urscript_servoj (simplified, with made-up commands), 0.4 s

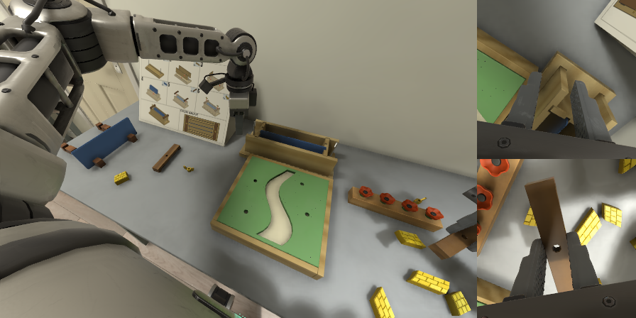R joints 76 67 -74 114 -93 96 90, 393 -292 971, 0 0 -100, -69 -73 0, 23. L joints 105 41 -110 88 -79 80 -21, 499 219 981, 1 0 -100, 91 42 1, 32. Torso joints 425. Base. Head 26 47. Camera 112 35 1298, 61 30 -73, 44 -90 0
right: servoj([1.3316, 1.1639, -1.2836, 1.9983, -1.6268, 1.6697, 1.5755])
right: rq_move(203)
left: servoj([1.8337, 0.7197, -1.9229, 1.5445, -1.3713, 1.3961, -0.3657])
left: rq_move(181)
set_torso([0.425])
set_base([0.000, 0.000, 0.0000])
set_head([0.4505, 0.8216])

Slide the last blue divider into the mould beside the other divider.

right: rq_move(255)
left: servoj([1.9045, 0.9990, -1.9884, 1.6720, -1.4071, 1.4237, -0.2678])
